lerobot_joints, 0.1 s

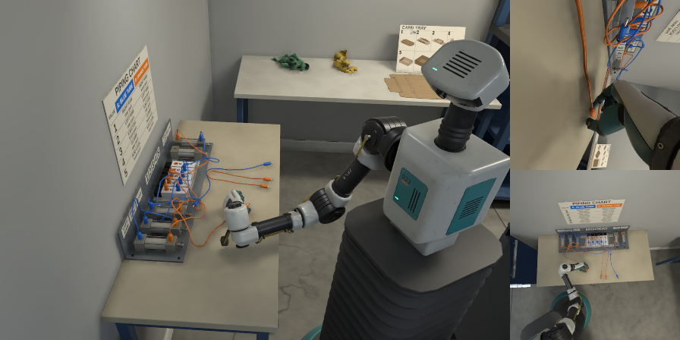R joints 9 16 80 -44 -107 35, 302 -484 871, -73 -33 -60, 41 -91 0, 14, tips 14 27 124, 15 67 125, 7 44 73, -10 40 66, -21 39 59. Torso joints 399. Base. Camera 716 482 1864, -34 -71 -61, -91 42 2
{"j1.pos": 9.4, "j2.pos": 16.0, "j3.pos": 80.0, "j4.pos": -43.8, "j5.pos": -106.7, "j6.pos": 34.9, "grip.pos": 14, "thumb_x.pos": 14.1, "thumb_y.pos": 26.8, "thumb_z.pos": 124.3, "index_x.pos": 14.7, "index_y.pos": 67.1, "index_z.pos": 125.4, "middle_x.pos": 6.7, "middle_y.pos": 43.9, "middle_z.pos": 73.5, "ring_x.pos": -9.9, "ring_y.pos": 39.8, "ring_z.pos": 66.0, "little_x.pos": -21.0, "little_y.pos": 38.8, "little_z.pos": 59.3, "t1.pos": 399.2, "forward.pos": 0.0, "left.pos": 0.0, "turn_left.pos": 0.0}

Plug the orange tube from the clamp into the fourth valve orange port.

{"j1.pos": 9.3, "j2.pos": 16.2, "j3.pos": 80.3, "j4.pos": -43.5, "j5.pos": -106.8, "j6.pos": 34.7, "grip.pos": 8, "thumb_x.pos": 16.0, "thumb_y.pos": 32.9, "thumb_z.pos": 124.6, "index_x.pos": 15.7, "index_y.pos": 62.1, "index_z.pos": 125.4, "middle_x.pos": 6.6, "middle_y.pos": 43.9, "middle_z.pos": 73.7, "ring_x.pos": -10.0, "ring_y.pos": 39.9, "ring_z.pos": 65.8, "little_x.pos": -20.7, "little_y.pos": 38.8, "little_z.pos": 59.3, "t1.pos": 399.1, "forward.pos": 0.0, "left.pos": -0.1, "turn_left.pos": 0.0}
